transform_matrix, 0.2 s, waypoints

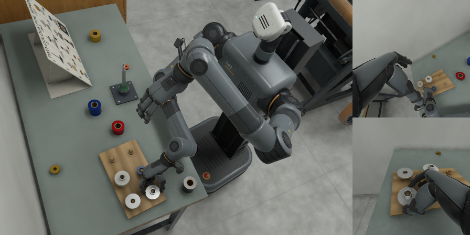R 597 140 808, 23 48 -85, 85 -52 -7, 36, tips 16 9 124, 26 79 125, 6 44 73, -13 40 64. L 534 13 1235, 0 0 -100, -100 0 0, 96, tips 17 13 122, 29 -106 123, 6 -107 125, -18 -107 121. Base. Camera 870 414 2058, -38 -35 -86, -82 55 14
right matrix: 0.471 0.852 0.227 0.597 0.708 -0.519 0.479 0.140 0.526 -0.065 -0.848 0.808; gripper: 0.036; thumb: 0.016 0.009 0.124; index: 0.026 0.079 0.125; middle: 0.006 0.044 0.073; ring: -0.013 0.040 0.064
left matrix: 0.000 -1.000 -0.001 0.534 -1.000 0.000 0.000 0.013 0.000 0.001 -1.000 1.235; gripper: 0.096; thumb: 0.017 0.013 0.122; index: 0.029 -0.106 0.123; middle: 0.006 -0.107 0.125; ring: -0.018 -0.107 0.121
base: 0.000 0.000 0.000

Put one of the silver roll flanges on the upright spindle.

right matrix: 0.465 0.855 0.229 0.595 0.709 -0.515 0.482 0.135 0.530 -0.061 -0.846 0.833; gripper: 0.021; thumb: 0.018 0.020 0.123; index: 0.025 0.069 0.123; middle: 0.006 0.044 0.070; ring: -0.013 0.040 0.061
left matrix: 0.000 -1.000 0.000 0.534 -1.000 0.000 0.000 0.013 0.000 0.000 -1.000 1.236
